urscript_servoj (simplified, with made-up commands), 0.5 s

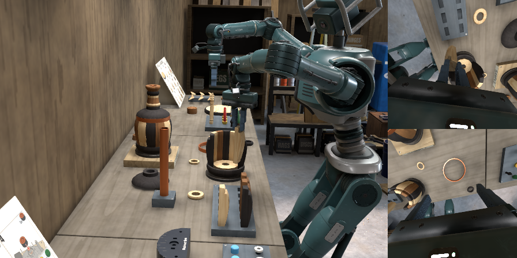R joints 130 47 -122 95 -64 88 -140, 468 -268 309, -1 0 -100, 0 -100 0, 110. L joints 116 42 -110 122 105 -79 -39, 368 146 225, 0 1 -100, 92 -40 -1, 16. Torso joints 413. Base. Camera 416 1632 634, 7 -96 -27, -100 -8 2
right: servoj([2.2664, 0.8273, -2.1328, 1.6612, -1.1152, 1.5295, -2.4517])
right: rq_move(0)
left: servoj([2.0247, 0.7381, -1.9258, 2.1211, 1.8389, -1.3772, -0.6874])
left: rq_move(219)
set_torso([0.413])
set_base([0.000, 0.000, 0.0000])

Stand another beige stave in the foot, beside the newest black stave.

left: servoj([1.9457, 0.4592, -1.9061, 2.0705, 1.7973, -1.2728, -0.5537])
left: rq_move(255)
